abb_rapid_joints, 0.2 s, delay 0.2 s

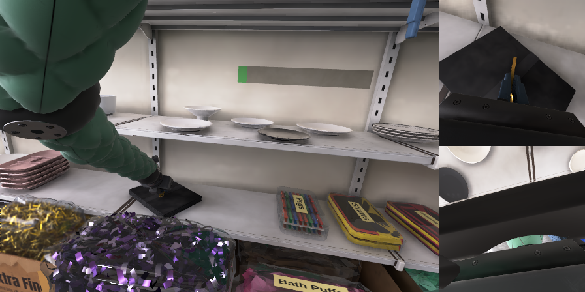R joints 91 28 -83 114 93 -96 87, 640 32 621, 0 0 -100, 0 -100 0, 110. L joints 35 51 -60 46 100 -12 -28, 850 759 47, 71 4 -70, 5 -100 0, 7. Torso joints 455. Camera 103 403 484, 95 15 -27, 17 -98 5
T_ROB_R: MoveAbsJ [90.5,28.0,-82.9,114.4,93.1,-96.4,86.6], vmax, fine, tool0;
T_ROB_R: g_MoveTo 110.0;
T_ROB_L: MoveAbsJ [35.3,51.0,-59.9,46.2,100.4,-12.4,-28.3], vmax, fine, tool0;
T_ROB_L: g_MoveTo 7.0;
Set_torso [454.6];

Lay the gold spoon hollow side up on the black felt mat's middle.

T_ROB_L: MoveAbsJ [34.8,50.3,-58.5,45.3,101.4,-12.8,-30.5], vmax, fine, tool0;
T_ROB_L: g_MoveTo 31.0;
